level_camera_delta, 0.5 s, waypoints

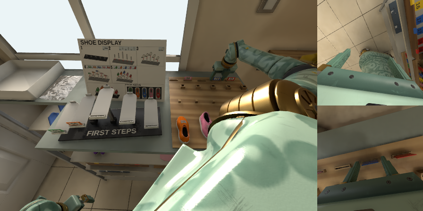R 366 448 613, 1 96 27, 100 0 -2, 62. L -322 638 -23, 0 100 0, 65 0 76, 110. Base. Head -50 49. Camera 1298, 0 76 65, 100 0 0

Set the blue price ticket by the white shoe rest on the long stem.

R500498501500500500471 L500500500 B500500500
